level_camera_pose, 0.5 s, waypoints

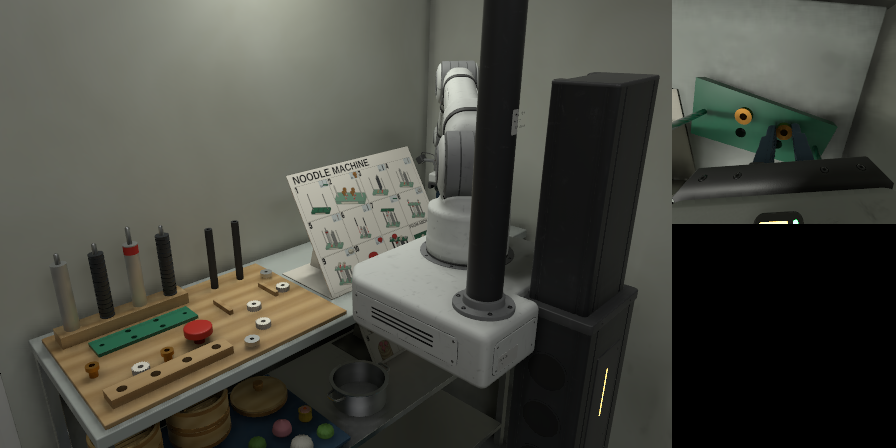R 315 553 1606, -2 100 -2, 62 3 78, 21. Base. Camera 594, -1 35 94, 100 3 0
R579638652498600498562503578021 B500500500

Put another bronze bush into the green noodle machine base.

R579640652498600498562503578000
